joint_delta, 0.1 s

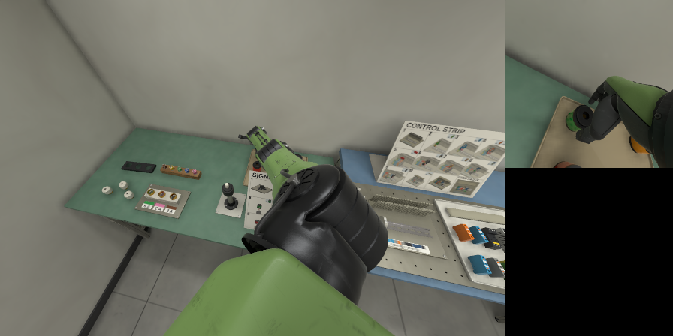R joints 35 36 22 -45 56, 475 -619 67, -6 4 -100, 27 -96 -6, 41, tips 15 8 125, 15 85 126, 6 43 74, -10 40 66. Torso joints 829. Base. Head -52 54. Camera 95 -58 814, 36 -46 -81, -79 -61 0

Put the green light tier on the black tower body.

R480494483582488496t500504500i500498500m501500499r500500500 E501500
